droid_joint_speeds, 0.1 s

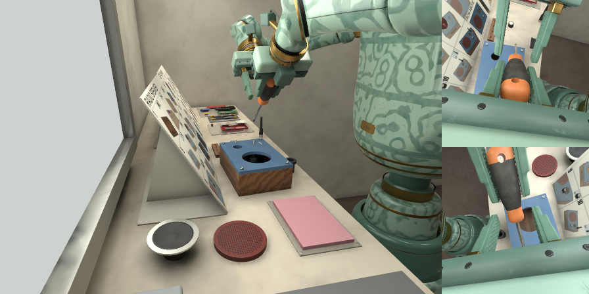R joints 72 38 -65 109 122 -79 -13, 430 -23 1030, -11 70 -71, 99 15 -1, 50. L joints 90 44 -87 120 104 -53 6, 424 18 1043, 10 -71 -70, -99 -14 0, 33. Torso joints 338. Base. Camera 556 629 1145, -3 -93 -37, -100 4 -3

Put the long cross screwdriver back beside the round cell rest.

[-0.03, -0.05, -0.02, -0.04, -0.05, 0.03, -0.01, 0.54, 0.00, -0.02, 0.00, -0.01, 0.00, 0.00, 0.01, 1.00, 0.000, 0.000, 0.000, 0.00]
